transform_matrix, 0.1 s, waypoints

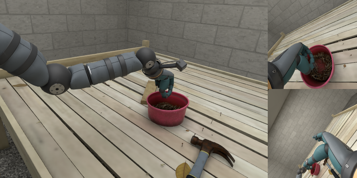R 532 -70 827, -6 98 17, 100 5 5, 96, tips 15 -12 123, 21 106 124, 4 106 125, -13 107 122, -28 104 102. L 528 519 543, 22 6 -97, -46 -88 -16, 0, tips 17 -40 106, 19 -52 108, 7 -45 63, -10 -43 56, -22 -42 51. Camera 395 -113 858, 0 91 -42, 100 2 5
right matrix: -0.045 0.997 -0.056 0.532 -0.175 0.048 0.983 -0.070 0.984 0.054 0.172 0.827; gripper: 0.096; thumb: 0.015 -0.012 0.123; index: 0.021 0.106 0.124; middle: 0.004 0.106 0.125; ring: -0.013 0.107 0.122; little: -0.028 0.104 0.102
left matrix: 0.862 -0.455 0.222 0.528 -0.478 -0.876 0.061 0.519 0.167 -0.158 -0.973 0.543; gripper: 0.000; thumb: 0.017 -0.040 0.106; index: 0.019 -0.052 0.108; middle: 0.007 -0.045 0.063; ring: -0.010 -0.043 0.056; little: -0.022 -0.042 0.051

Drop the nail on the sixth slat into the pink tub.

right matrix: -0.047 0.997 -0.056 0.532 -0.176 0.047 0.983 -0.070 0.983 0.056 0.173 0.827
left matrix: 0.833 -0.511 0.214 0.530 -0.528 -0.849 0.028 0.520 0.167 -0.137 -0.976 0.538; thumb: 0.018 -0.043 0.105; index: 0.020 -0.048 0.106; ring: -0.011 -0.042 0.056; little: -0.021 -0.041 0.051
